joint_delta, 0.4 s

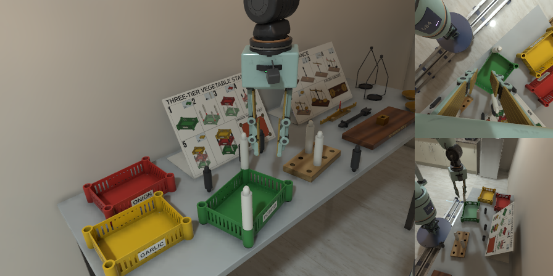R joints -6 15 137 3 28 55, 500 58 261, 0 2 -100, 78 62 1, 42. Torso joints 149. Base. Camera 21 591 683, 71 -51 -48, -62 -78 -9

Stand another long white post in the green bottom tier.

R616525487471488410500 B500500500
